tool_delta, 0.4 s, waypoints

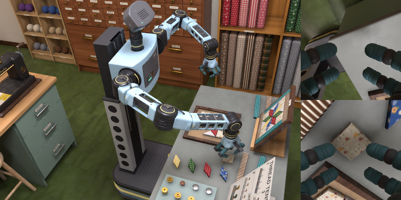R 267 1207 980, 0 100 1, -92 0 -39, 34, tips 19 -25 110, 19 25 109, -19 25 109, -19 -25 109. L 259 1164 1571, 0 100 0, 71 0 -71, 30, tips 19 23 109, 19 -23 109, -19 -23 109, -19 24 110. Base. Camera 1250, -6 64 76, 100 10 0

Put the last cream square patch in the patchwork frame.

R503501541500500501501t500499501i500502501m500501501r500498501 L500500500500500500501t500500500i500500500m500500500r500500500 B500500500
